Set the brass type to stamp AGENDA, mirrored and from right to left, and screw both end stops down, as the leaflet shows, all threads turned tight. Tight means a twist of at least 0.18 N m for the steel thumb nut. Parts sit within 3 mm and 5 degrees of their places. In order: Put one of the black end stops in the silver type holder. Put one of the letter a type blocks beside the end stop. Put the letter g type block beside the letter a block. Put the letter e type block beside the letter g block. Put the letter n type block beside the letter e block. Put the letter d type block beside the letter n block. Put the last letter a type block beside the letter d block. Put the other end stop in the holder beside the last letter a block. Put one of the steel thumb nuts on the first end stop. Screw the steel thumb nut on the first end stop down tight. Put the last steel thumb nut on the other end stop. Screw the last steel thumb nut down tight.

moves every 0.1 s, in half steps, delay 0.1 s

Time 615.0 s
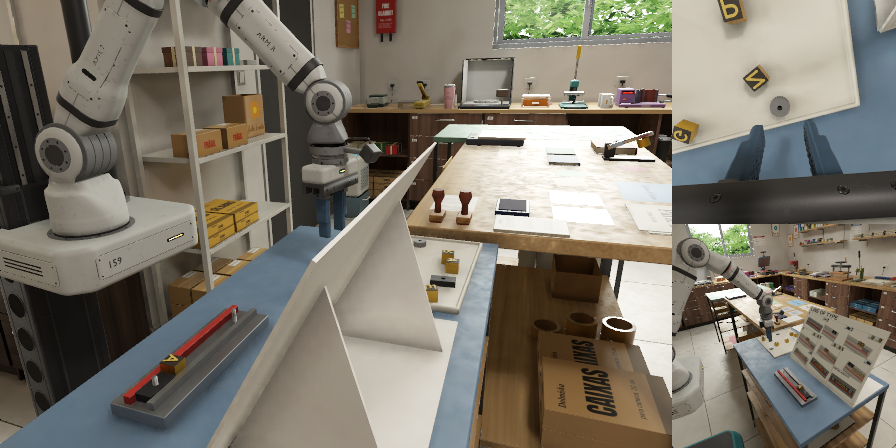C518 R500573458500600500440500420037e430454471

R555512602502552499500
R549518592500542500500
R541522578500530500500
R529522553502518499500
R516518528502510499500
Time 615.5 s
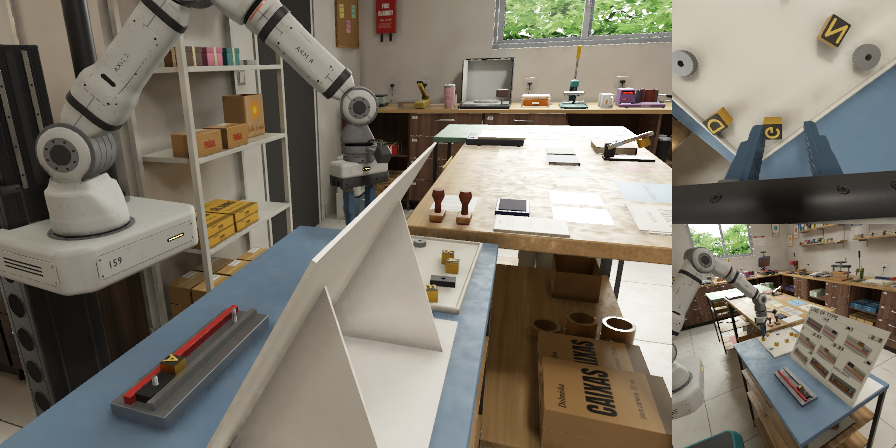C518 R512577480499600499415499447037e440461482

R505510509
hold
hold
hold
R500500500
R498506501
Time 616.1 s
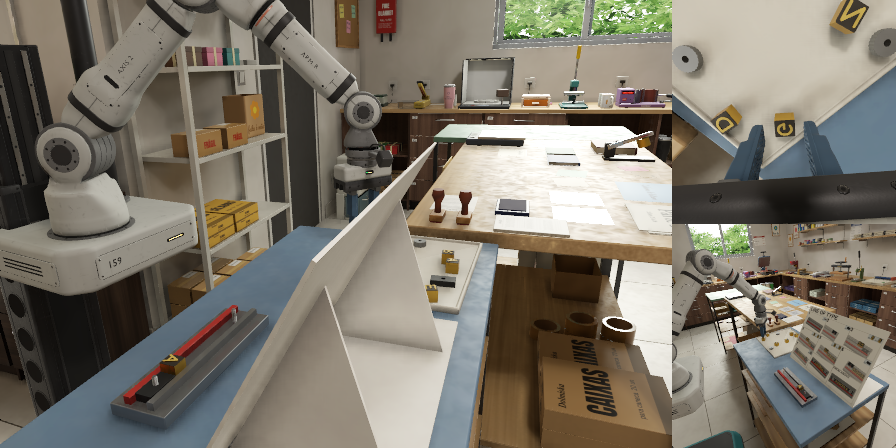C518 R514579484500600500413500451037e443463484

R496514505500504500500
R496522505
R497526502
R498524501
R500516500
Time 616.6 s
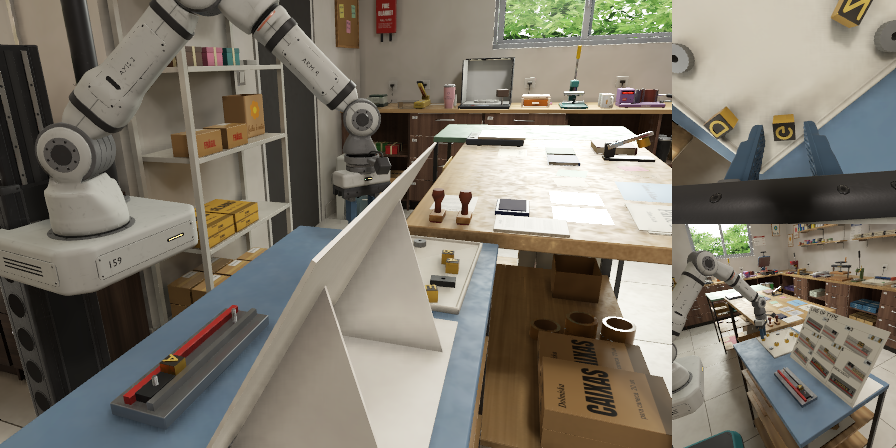C518 R513584485500600500412500452037e444465484

R500508500499502498463
R500504500
R500502500500500500500
R500500500
hold
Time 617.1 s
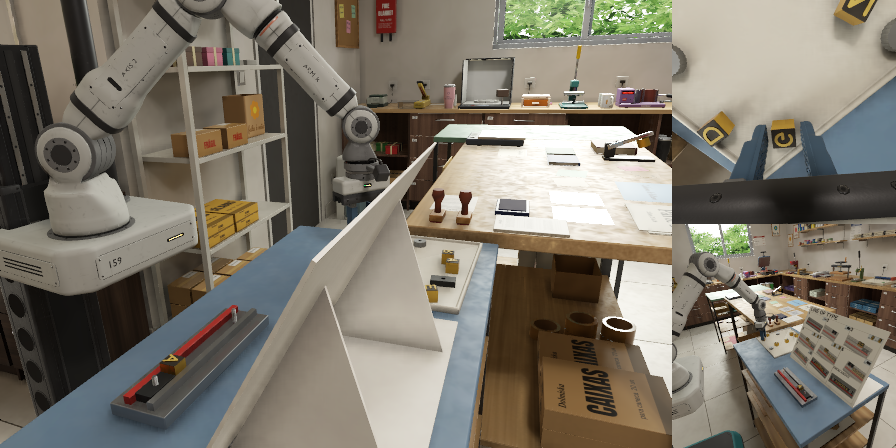C518 R513586485500600500412500453026e445466484

hold
hold
hold
R500484500
R498468497500498500500
R486452476500488500500
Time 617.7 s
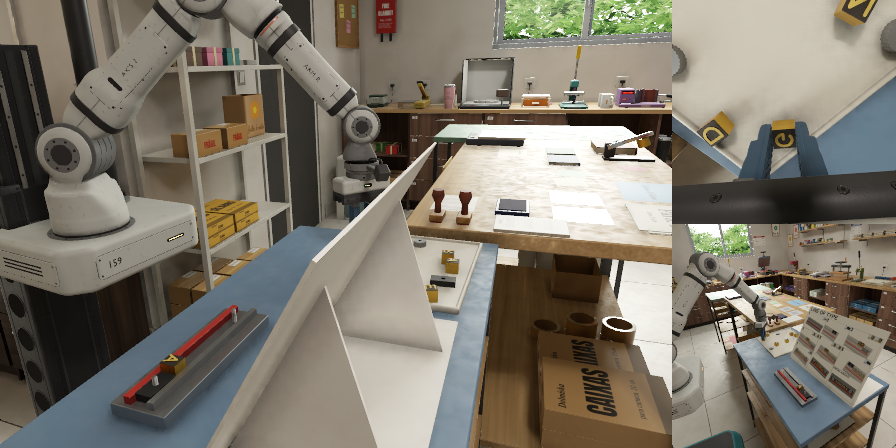C518 R513585485500600500412500453021e445465484

R473444451500476500500
R458448420500462500500
R446462400500450500500
R440476389500442500500
R440482389498436501500
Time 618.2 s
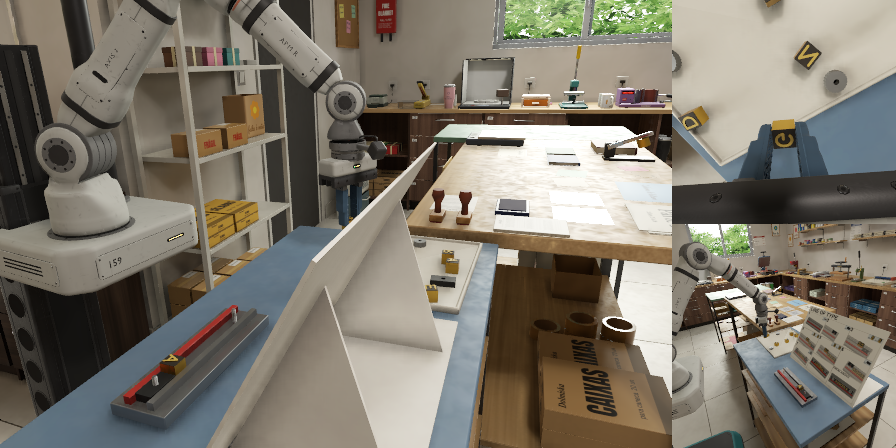C518 R505573469501600500428501431021e434456477

R441486391498430501500
R442490393498428501500
R443494395498426501500
R443496395498424501500
R443496395498424501500
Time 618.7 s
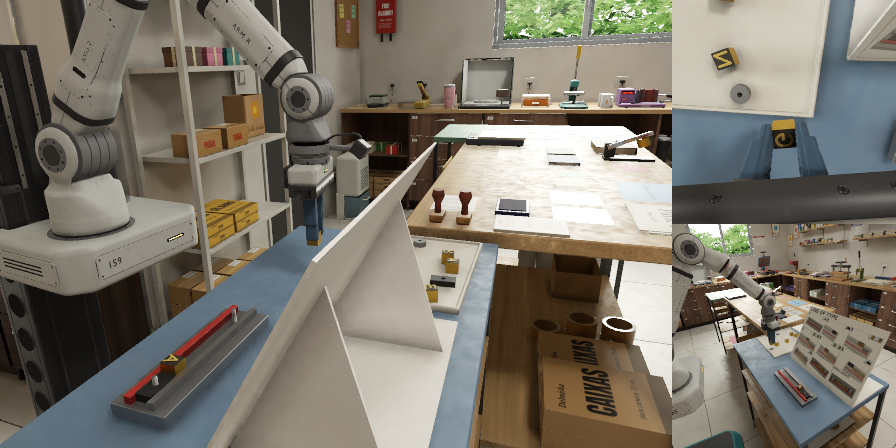C518 R489570441500600501483501402021e424451465

R443498395498424501500
R443500395498424501500
R443502395498424501500
R442504393498428501500
R441506391498430501500
